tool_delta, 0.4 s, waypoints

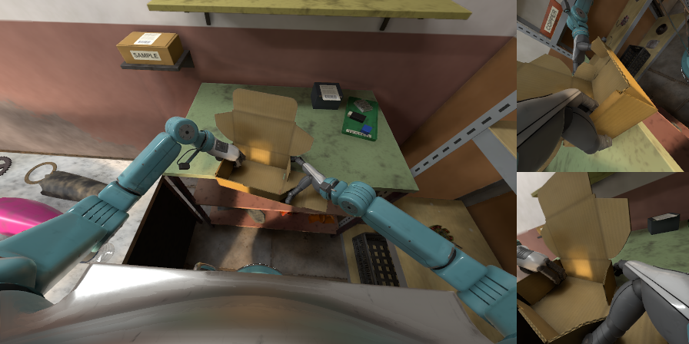R 88 505 295, -83 55 5, 10 6 99, 96, tips 15 -37 106, 21 130 107, 4 131 108. L -98 517 372, 1 97 26, -100 -1 4, 16, tips 7 -29 124, 22 -58 123, 4 -62 123. Base. Head 4 57. Camera 1338, 0 84 54, 100 0 0

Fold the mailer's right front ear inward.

R508503511492501506500t499500500i500500500m500499500 L500500501499500500484t510466486i499514494m500514494 B500500500 E499500
